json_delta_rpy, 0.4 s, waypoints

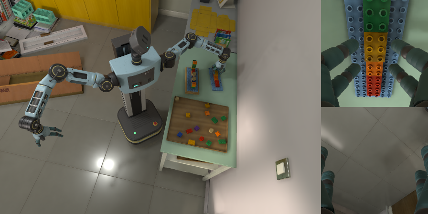R 215 -670 229, 0 0 -100, 0 100 0, 112, tips 19 -66 131, 19 66 131, -19 66 131, -19 -66 131. L 161 712 67, 0 -1 -100, 44 90 -1, 39, tips 19 28 130, 19 -27 131, -19 -27 131, -19 28 131. Base. Camera 844 -306 1358, -40 27 -88, 47 88 5

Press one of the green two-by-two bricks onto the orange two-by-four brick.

{"right": {"position": {"x": 0.2, "y": -0.2, "z": -0.4}}, "left": {"position": {"x": 144.6, "y": -71.9, "z": 16.8}, "rotation": {"roll": -2.1, "pitch": -4.5, "yaw": 8.9}, "grip": 0.38, "thumb": {"thumb_x": 0.0, "thumb_y": 0.2, "thumb_z": 0.3}, "index": {"index_x": 0.0, "index_y": -2.4, "index_z": 0.8}, "middle": {"middle_x": 0.0, "middle_y": -2.0, "middle_z": -0.5}, "ring": {"ring_x": 0.0, "ring_y": 0.7, "ring_z": 0.4}}, "base": {"forward": -0.2, "left": 0.2, "turn_left": 0.0}}
